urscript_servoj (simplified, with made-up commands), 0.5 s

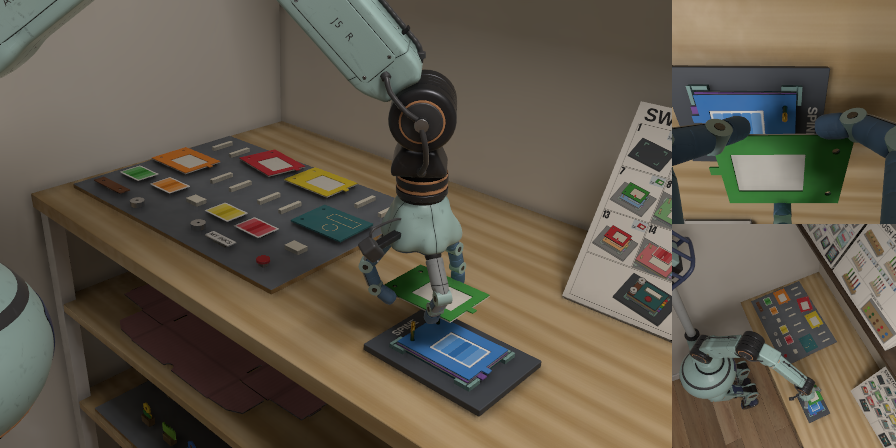R joints 45 40 92 12 40 -114, 387 -393 76, 7 -1 -100, 49 87 2, 85, tips 0 -38 138, 33 16 137, -68 37 147. Torso joints 272. Base. Camera -264 -878 580, 64 62 -44, 70 -71 2
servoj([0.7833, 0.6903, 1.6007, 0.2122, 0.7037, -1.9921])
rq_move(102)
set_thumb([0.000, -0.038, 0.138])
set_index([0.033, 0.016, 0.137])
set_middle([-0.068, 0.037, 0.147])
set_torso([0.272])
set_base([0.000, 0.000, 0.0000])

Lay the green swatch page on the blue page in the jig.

servoj([0.8458, 0.7427, 1.5047, 0.2021, 0.7524, -2.0313])
rq_move(129)
set_thumb([0.000, -0.036, 0.137])
set_index([0.032, 0.018, 0.137])
set_middle([-0.058, 0.030, 0.150])
